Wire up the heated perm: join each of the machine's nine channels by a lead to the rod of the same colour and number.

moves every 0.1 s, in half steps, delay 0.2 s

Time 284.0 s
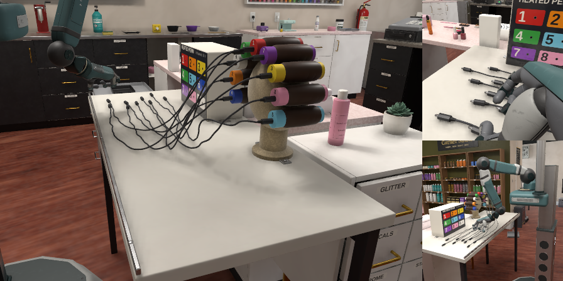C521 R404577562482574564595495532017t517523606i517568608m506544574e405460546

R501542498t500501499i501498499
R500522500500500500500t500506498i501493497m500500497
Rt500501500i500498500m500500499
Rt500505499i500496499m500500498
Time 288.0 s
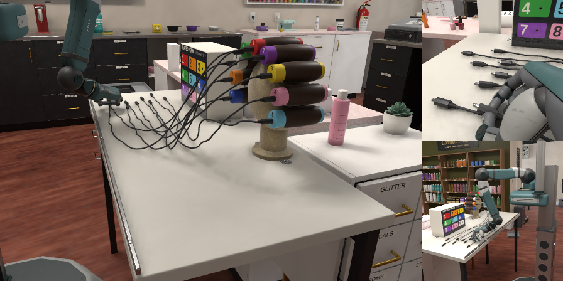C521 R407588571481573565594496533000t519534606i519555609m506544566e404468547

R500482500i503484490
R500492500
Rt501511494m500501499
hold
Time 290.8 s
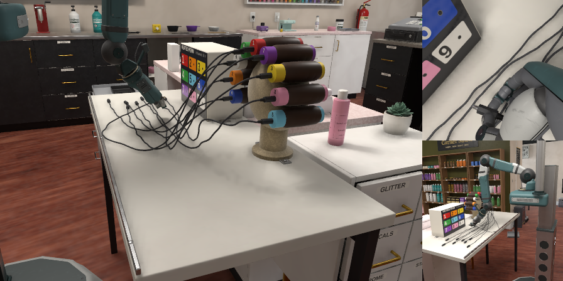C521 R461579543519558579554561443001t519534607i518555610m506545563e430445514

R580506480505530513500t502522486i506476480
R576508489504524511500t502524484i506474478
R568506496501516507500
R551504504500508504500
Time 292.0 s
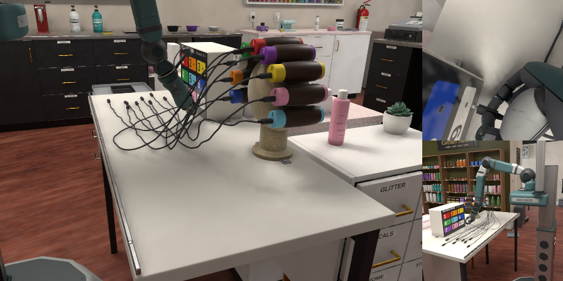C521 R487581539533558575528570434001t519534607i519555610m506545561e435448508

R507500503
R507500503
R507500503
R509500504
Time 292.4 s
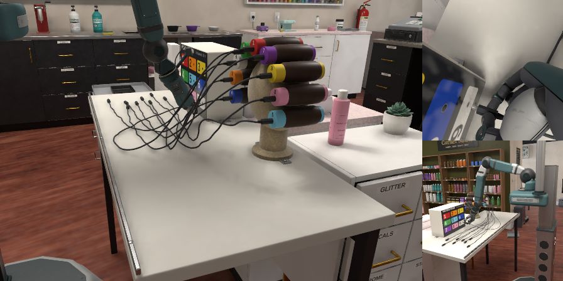C521 R488581539531559575529569433002t519533607i519555610m506546562e435448508

R511500505
R509500504499502502500
R509498504t502514492i503482487
Rt503516490i504480485
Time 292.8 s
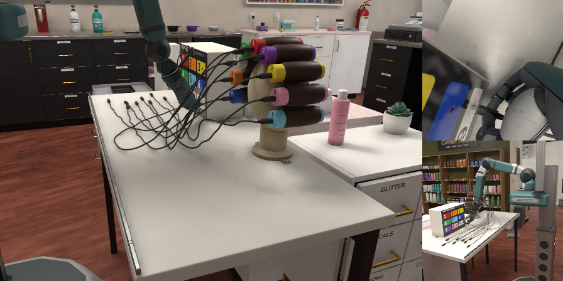C521 R489581540530559575529569433001t518534607i519555610m506546562e435449508

R505500503t503519488i505478483
Rt503521486i505477481
R504500502500500500500t503523484i506475479
Rt504524484i507474478
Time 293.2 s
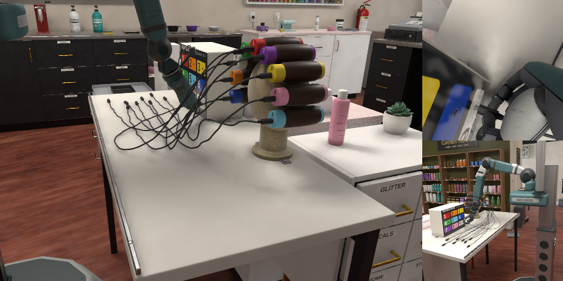C521 R490581540531560574528569433001t518534607i519554610m506546562e435449508

R505500503499500502500
R508498506
R510496507498500504500
R512496508498500504500
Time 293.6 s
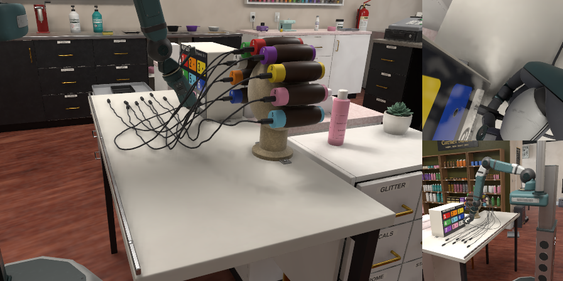C521 R490581540530560574528569433001t518534607i519554610m506546562e435449508

R514496509
R515498509
R515498509
R514498507
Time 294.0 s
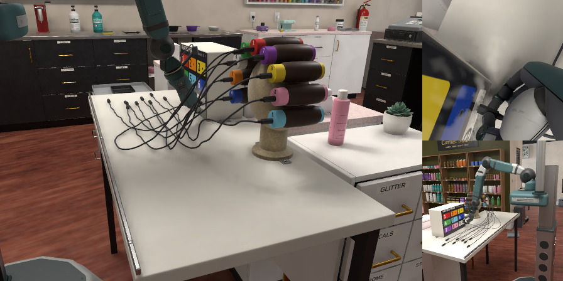C521 R491581541529561574526569432001t519534607i518555610m506546562e435449508

hold
hold
R507500503
R502500501t503518489i505479485
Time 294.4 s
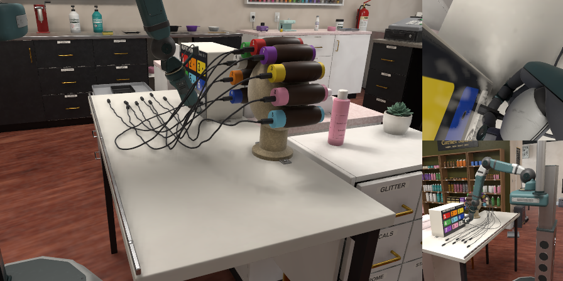C521 R491581541529561574526569432001t518534606i518555610m506546562e435449508

Rt501507497i502492496
R502500501t500499500i500501500
Rt500496501i500503500
Rt500495500i499504499
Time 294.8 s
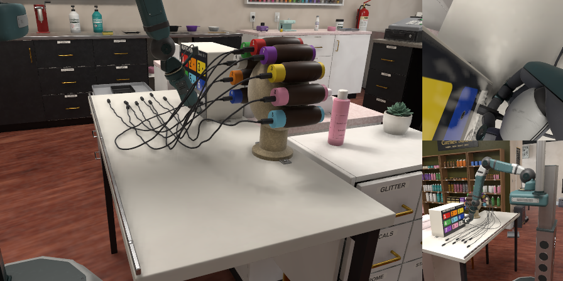C521 R491581540529561574527569432003t519533607i519556610m506546562e435449508

Rt499491499i498511498m500499505
Rt499494499m500499506
Rt499500500i499505499m500500506
Ri500500499m500500506
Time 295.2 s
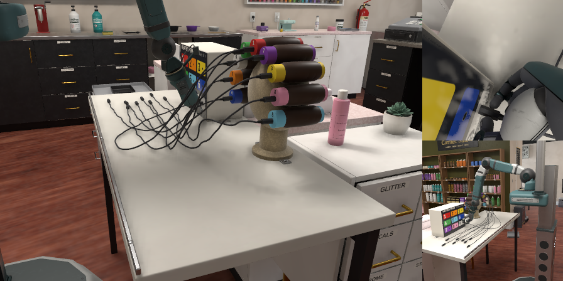C521 R491581541529561574527569432016t518525606i517566608m506544567e435449508

R501496494t500504500m500500505
R499488488500502500500m500499505
R496478480500504500500
R489470477500504500500
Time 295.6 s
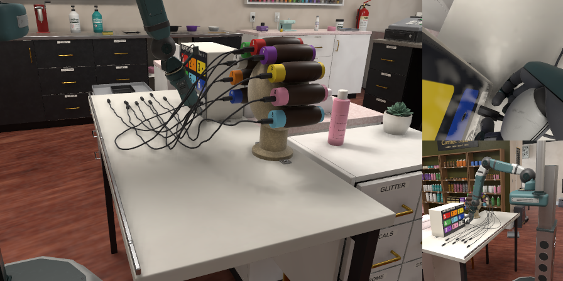C521 R491580539529561573526569432011t518529607i517566608m506544572e435448507

R472458469500504500500
R454444465
R443428467499496497500
R441416470496490494500t500497500i500501500
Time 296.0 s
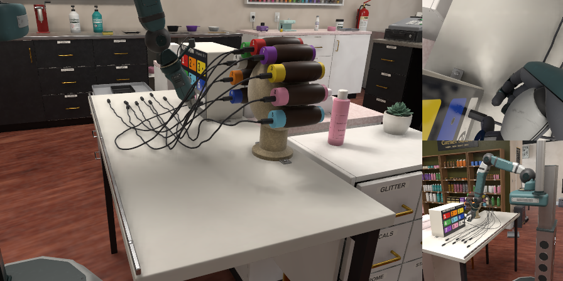C521 R486572534531561573525569432010t518529607i517566608m506544574e432438504

R452406480494480489500
R463400489492474483500
R468412503491470481500
R466432517491468482500
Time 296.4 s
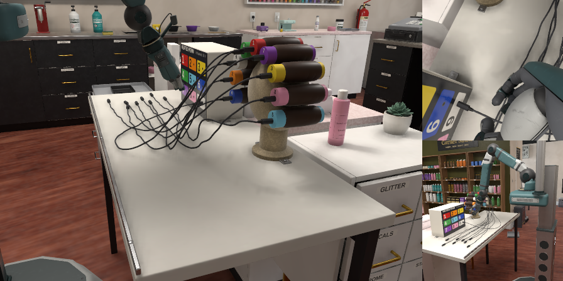C521 R475551529527562574541562433013t518527606i517567608m506544574e422420499

R463460531491466482500
R461480541491466482500
R459500549492464485500
R458510556492464485500
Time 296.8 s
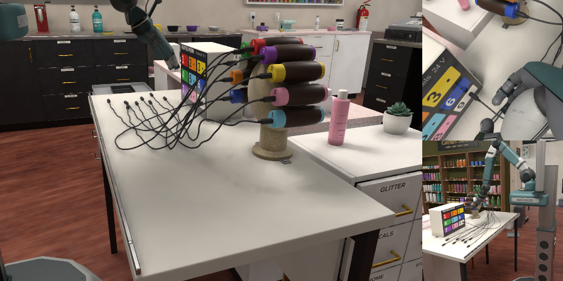C521 R467543535517564575563552442014t518527606i517567608m506544574e414413499

R459520560493464486500
R458524562494466484500
R457524564494466484500
R457524564494466484500
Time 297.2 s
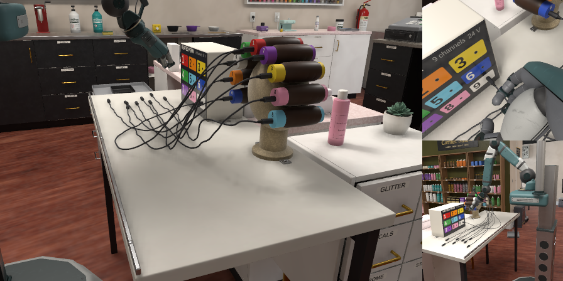C521 R460547545506567574579542455014t518527606i517567608m506544574e413416506

R457526564494466484500
R457526564495464482500
R455526563495464482500
R455526563495466482500
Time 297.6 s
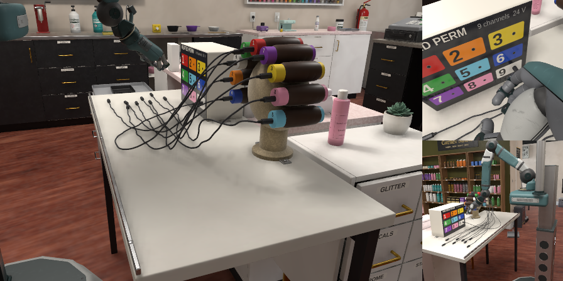C521 R450553559495570571593529478014t518527606i517567608m506544574e413422515

R455526563495466482500
R457526564496466480500
R456526566496466480500
R454528565496468480500
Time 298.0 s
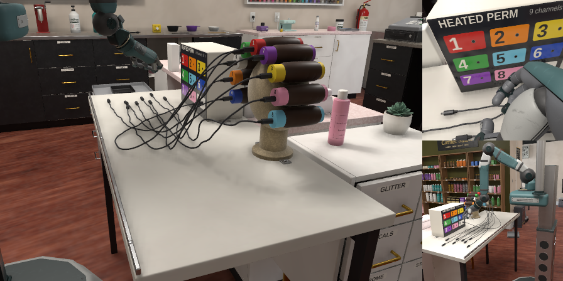C521 R442558570489574566598517498014t518527606i517567608m506544574e411429525

R454536565498468481500
R455546563499468479500
R460564556498472481500
R467578546498478486500
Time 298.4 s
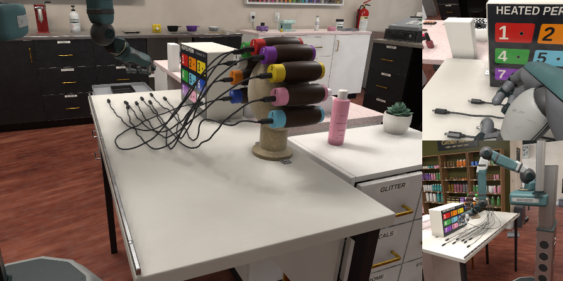C521 R432567585484578560597502523014t518527606i517567608m506544574e408438535

R477578529500486491500
R487570514500492496500
R496554505
R500540500
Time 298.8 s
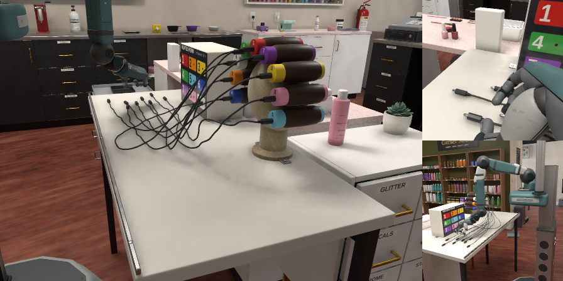C521 R428582590483580558595496532014t518527606i517567608m506544574e407454542

R501520498
hold
R500500500
hold
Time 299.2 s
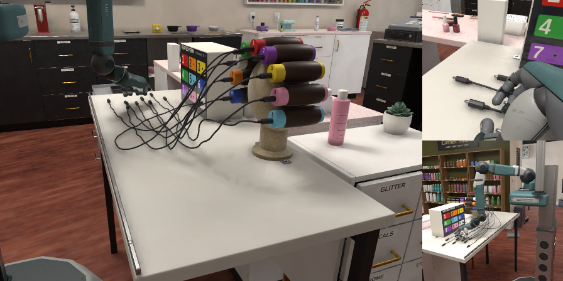C521 R428586590483580558595496532014t518527606i517567608m506544574e408459544

R502500501
R506502511
R510506525
R515514538500498500500
R517520543
R514526535501498498500
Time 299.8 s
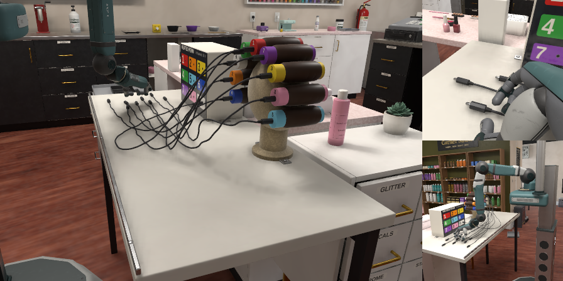C521 R430587594483579558595497532014t518527606i517567608m506544574e408461544

R509530519
R505526509
R502518501
R501510498
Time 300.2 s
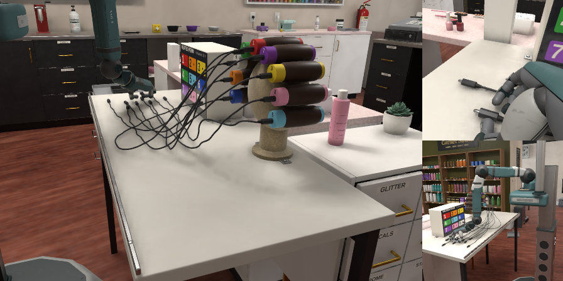C521 R432593600483580558594496534014t518527606i517567608m506544574e408468545

Rt499500500
hold
Rt498504501i500495500
hold
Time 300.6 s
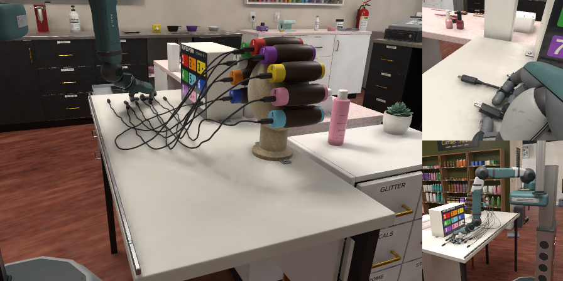C521 R432594600483579558594496534013t519527606i517567608m506544574e408468545

Ri501495500
Rt499503500i501495500
Rt498503500i500495500
Rt498503500i500495500
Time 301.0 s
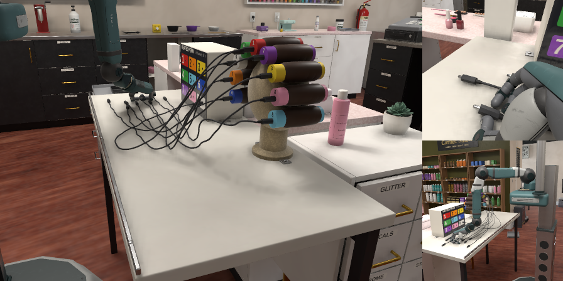C521 R432594600483579558594496534007t519530606i518561608m506544574e408468545

Rt498498500i500495500
Ri500495500
Rt499504498i501496497
Rt500515494i502489492m500500498
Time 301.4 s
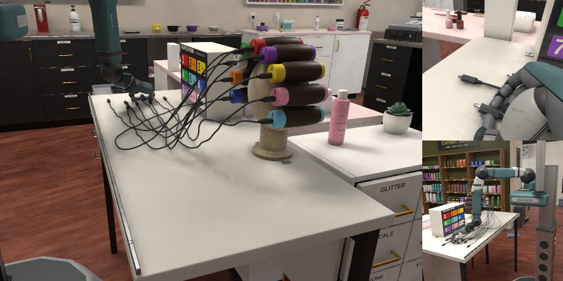C521 R432594600483579558594496533004t519531606i518556608m506544574e408468545

Rt501524488i504482486m500500497
Rt501524486i503481485m500500497
Rt501525485i501479484m500500497
R500498500t502524486m500500497
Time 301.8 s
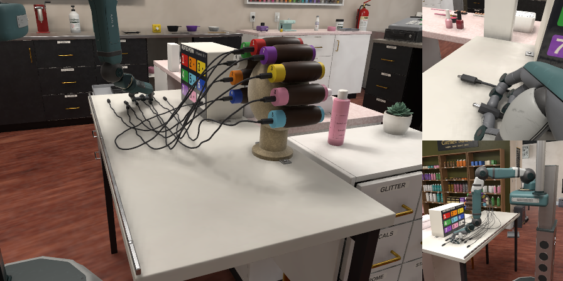C521 R432594600483579558594496534000t519534605i520555607m506544571e408469545

R500492500t502523486m500500497
R500482500i505478484m500500497
R500472500t503520488i504481487m500500497
R500464500t502516491i503484490m500500497
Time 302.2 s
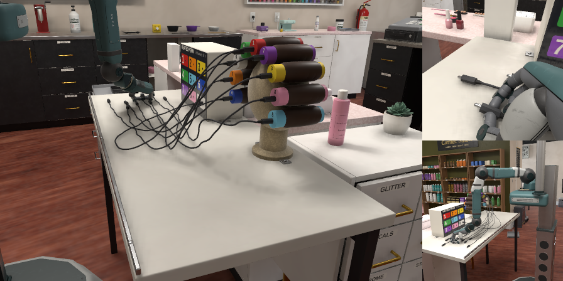C521 R432593600483580558594496534000t518535606i519555607m506544568e408467545

R500462500t502512494i503487493m500500497
R500466500t501510495i502489494m500500497
R498476499
R498486499
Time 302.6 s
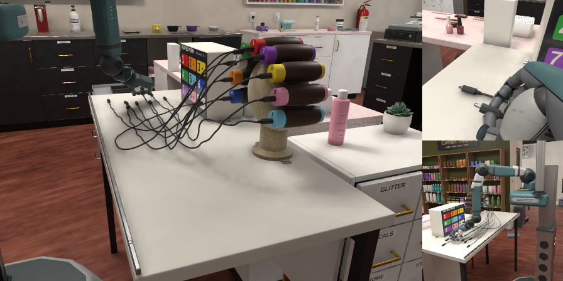C521 R433586600483579558594496533000t519534606i519556608m507544564e407460544

Rt501511494i499488492m500501499
hold
hold
hold
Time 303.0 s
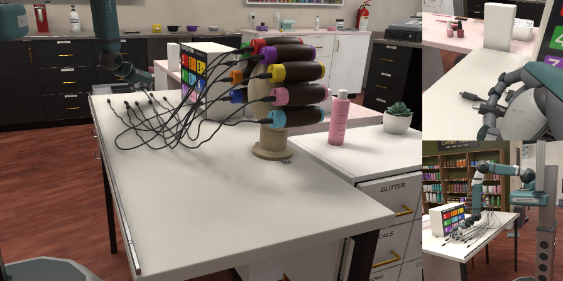C521 R432583600483579558594496534001t518534606i522555608m507545562e407458544

R503490488499506506500
R508476473499510511500t503511494
R514464456499518517500
R517458444499522522500
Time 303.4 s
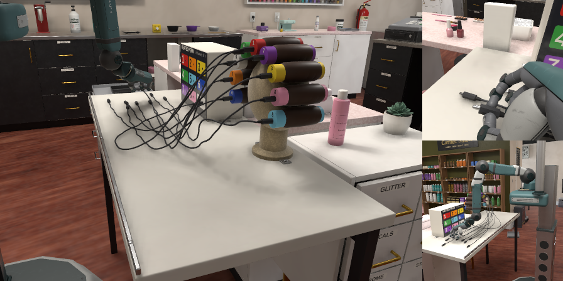C521 R433581597482579559595499530001t518534606i522555608m507545562e408455543

R521456437498526523500
R524460434498528523500t503514492i500486490
R529468434498532523500t503516491i500484489
R533476434498532523500t504519489i502482487
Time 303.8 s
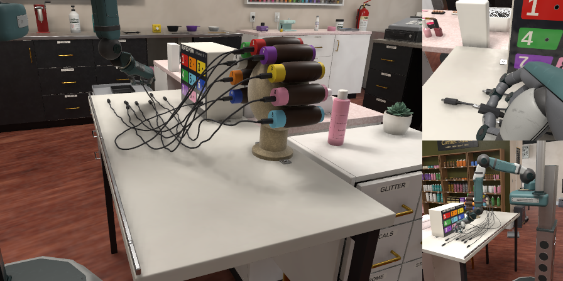C521 R436574587481577561598512515001t518534606i522555608m507545562e410443536

R535482435499532522500t503516491i503485490
R539486436499534522500t502513493i503487492
R540492437500534520500t501511495i502490494
R542496438500534520500
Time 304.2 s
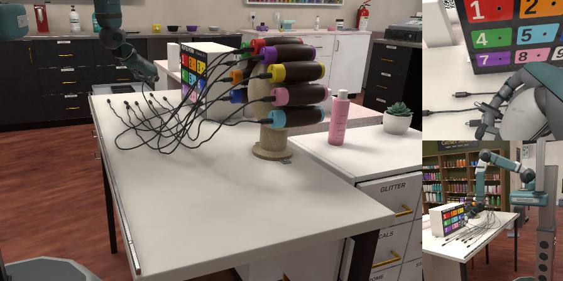C521 R443568572484574565595530489001t521534606i519555608m507545562e414436528

R542498438500534520500i502489494
R542498438500534520500
R542496438500534518500
R543496441500534518500i500488492
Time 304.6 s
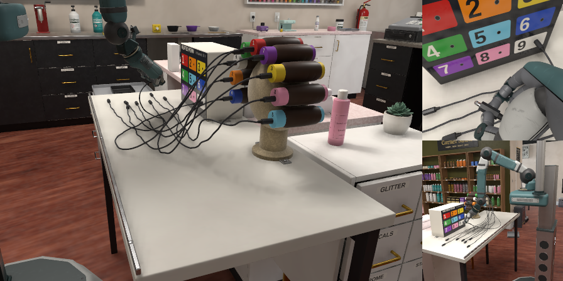C521 R451568562489572569586542470001t521534606i520556608m507545562e418433521

R543496441500534518500
R545496442500534518500
R545496442501536516500
R544496443501536516500
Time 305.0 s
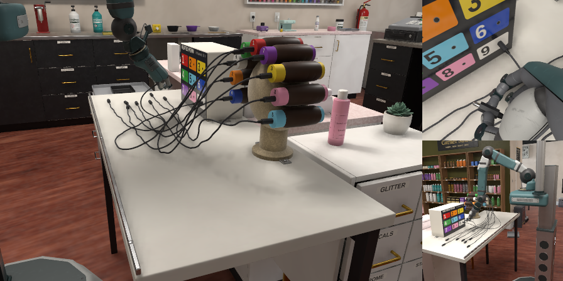C521 R459567550497571571570552451001t521534606i521556608m507545562e422430513

R545496446501534516500
R550496450500534518500
R555498464500534518500
R561500482501530516500t501512494i500487491
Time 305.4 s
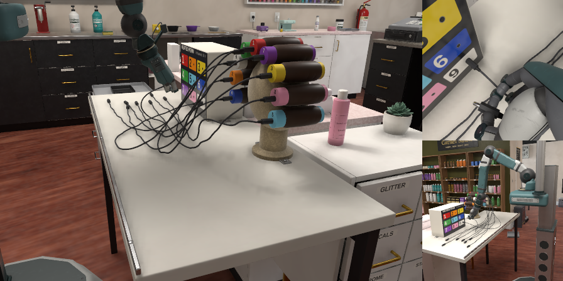C521 R468566539507570571549560437001t521534606i521556608m507545562e425429506

R563502503500522513500t501515492i501484489
R559504516500514509500t502517490i502482487
R545506517500508504500t502519489i503481486
R532506513t502521487i505480485
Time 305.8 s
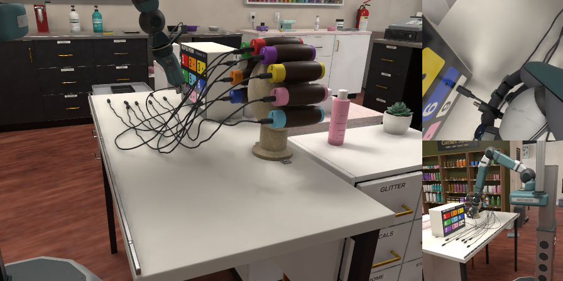C521 R482566537513571569528564429001t521534606i519555608m507545562e428432505

R517502506t501523485i505478483
R506500501500500500500t501520489i505481486
Rt500516492i504484489m500501498
Rt500511495i503487492
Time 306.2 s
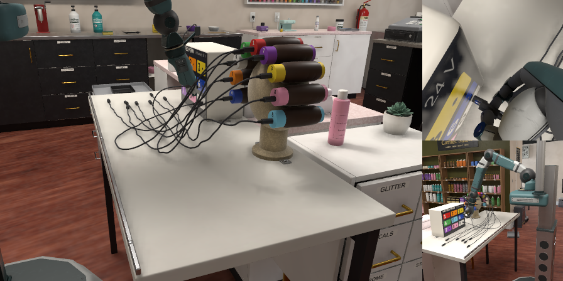C521 R486567539513571569527565429000t522535605i519555608m507545562e430435505

Rt499510496i502489494m500500499
R502498505502498496500i502489493m500500501
R504498506503496495500
R506498507t500511494i499488491
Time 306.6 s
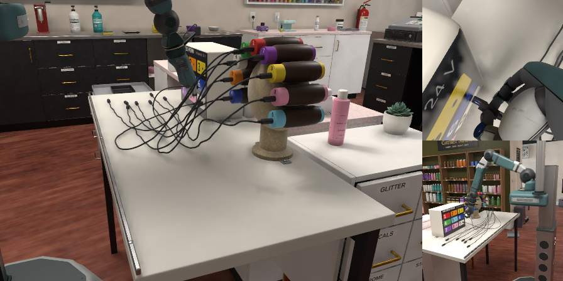C521 R486567539513571569527565429001t522534606i521556609m507546561e430435505

R507500503501498498500
R509500504
R510500502501500498500
R512502503503502495500t502511494i502489494m500499501
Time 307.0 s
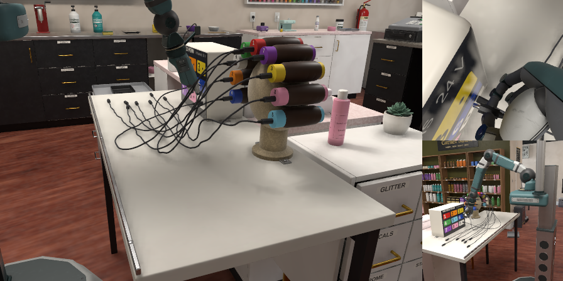C521 R488567540514570570530564430002t520534606i519555608m506546562e430435506

R511504501503502493500
R508502502503502495500t502514493i503487492
Rt501516491i503485490
R505500503501500498500t502519489i504483488
